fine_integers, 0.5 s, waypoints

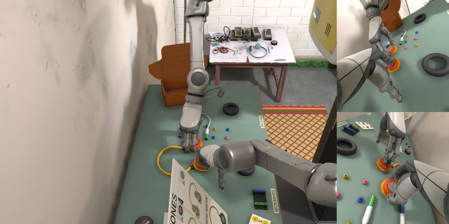R 515 103 28, -1 1 -100, 33 94 0, 45, tips 14 20 134, 26 81 135, 7 82 135, -11 47 60. L 457 246 39, 3 -3 -100, -50 86 -4, 104, tips 9 10 133, 26 -112 135, 7 -112 135, -11 -44 71. Camera 529 898 887, 7 -74 -67, -100 -3 -6
51533,10338,2830,-5288,-30889,-75,4481,1360,2022,13399,2598,8071,13510,682,8175,13482,-1065,4694,6034,45662,24627,3937,-8123,30139,-602,10370,879,979,13311,2596,-11218,13497,687,-11238,13531,-1058,-4364,7102

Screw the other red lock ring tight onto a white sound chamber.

51670,10536,2768,-19411,-24675,-43,3013,1675,5208,12486,2411,6633,13211,627,6797,13060,-1064,4701,6033,45402,24850,3116,-8170,30332,-50,10296,898,989,13314,2514,-11229,13493,777,-10736,13731,-1060,-4360,7062
